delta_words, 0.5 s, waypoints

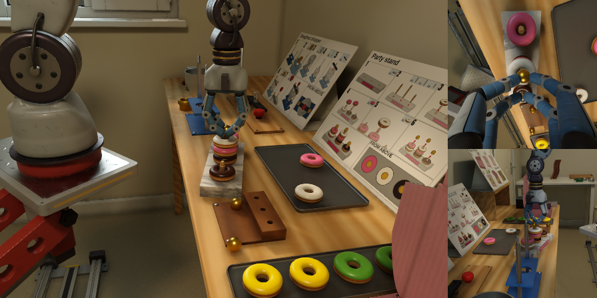R 9 283 744, 0 100 1, 100 0 -7, 13, tips 19 -9 140, 18 19 146, -18 8 144, -18 -8 144. Base. Camera 402, 1 41 91, 100 -2 0

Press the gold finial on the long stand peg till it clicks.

R down 7 near 1 tipnear 1 open 9t500492504i500501500m500504500r500496500 B500500500
